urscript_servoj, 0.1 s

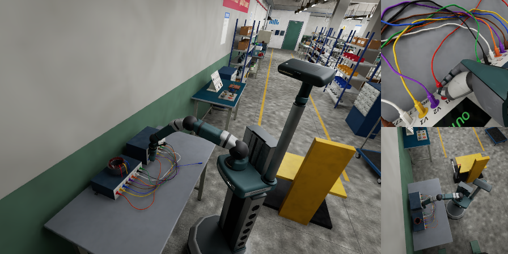R joints 46 70 64 36 -112, 485 -492 55, -15 -65 -75, 39 66 -64, 0, tips 17 37 124, 16 59 125, 7 45 63. Torso joints 747. Base. Camera 698 741 1108, -33 -79 -51, -94 34 8
servoj([0.8014, 1.2297, 1.1199, 0.6223, -1.9606])
rq_move(255)
set_thumb([0.017, 0.037, 0.124])
set_index([0.016, 0.059, 0.125])
set_middle([0.007, 0.045, 0.063])
set_torso([0.747])
set_base([0.000, 0.000, 0.0000])

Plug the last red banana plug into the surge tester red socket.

servoj([0.8019, 1.2339, 1.1105, 0.6258, -1.9618])
rq_move(254)
set_thumb([0.016, 0.052, 0.118])
set_index([0.019, 0.043, 0.118])
set_base([0.000, 0.000, -0.0001])
